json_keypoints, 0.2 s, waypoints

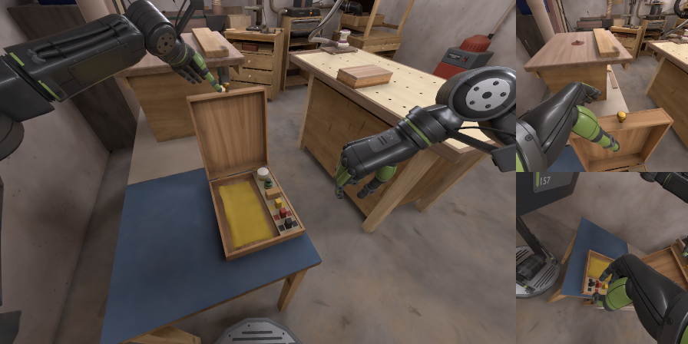R 342 -197 273, 0 0 -100, 0 100 0, 15, tips 15 26 124, 15 68 125, 7 44 74, -10 40 66, -21 39 59. L 696 124 369, 31 -49 -81, -88 -47 -6, 96, tips 15 11 123, 20 -105 124, 4 -103 126, -13 -101 123, -28 -93 108. Base. Camera 105 -3 579, 70 -1 -71, -2 -100 0
{"right": {"points": [342.6, -197.2, 392.7, 342.3, -214.8, 272.7, 342.5, -180.0, 272.6], "thumb": [14.7, 26.0, 124.2], "index": [14.8, 68.0, 125.1], "middle": [6.6, 43.6, 73.5], "ring": [-9.9, 40.0, 66.1], "little": [-21.2, 39.1, 59.3]}, "left": {"points": [659.0, 183.2, 467.2, 644.9, 97.4, 366.2, 747.3, 151.4, 372.7], "thumb": [14.8, 11.5, 123.2], "index": [20.3, -104.9, 124.4], "middle": [4.1, -103.0, 125.7], "ring": [-13.3, -100.6, 122.7], "little": [-28.2, -93.2, 107.8]}, "base": [0.0, 0.0, 0.000]}

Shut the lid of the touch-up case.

{"right": {"points": [342.5, -197.1, 392.7, 342.3, -214.8, 272.7, 342.4, -180.0, 272.6], "thumb": [14.6, 26.1, 124.2], "index": [14.4, 67.9, 125.1], "middle": [6.6, 43.7, 73.8], "ring": [-10.0, 40.0, 66.1], "little": [-21.0, 39.0, 59.4]}, "left": {"points": [658.9, 183.0, 467.3, 644.8, 97.2, 366.3, 747.3, 151.2, 372.8], "thumb": [14.9, 12.2, 123.1], "index": [20.7, -105.9, 124.7], "middle": [3.5, -106.3, 125.2], "ring": [-12.3, -106.6, 121.7], "little": [-28.2, -103.2, 102.8]}}
